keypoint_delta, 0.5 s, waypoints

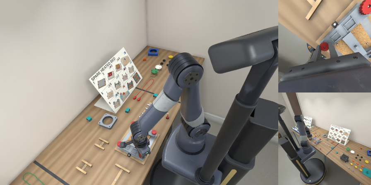R -40 874 430, 0 100 0, -51 0 86, 28. Base. Camera 1753, -4 70 72, 100 6 0

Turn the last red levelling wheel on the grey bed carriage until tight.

R499498499508501488494501514 B500500500
